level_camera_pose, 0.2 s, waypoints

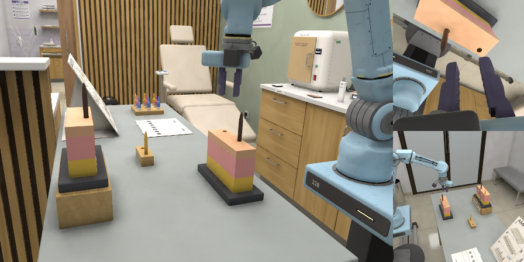R 90 120 710, -1 100 0, -91 0 42, 23. Camera 360, 1 30 96, 100 -3 0
R523530428499600500409500542023

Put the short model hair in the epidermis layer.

R511536434500600500409500542025
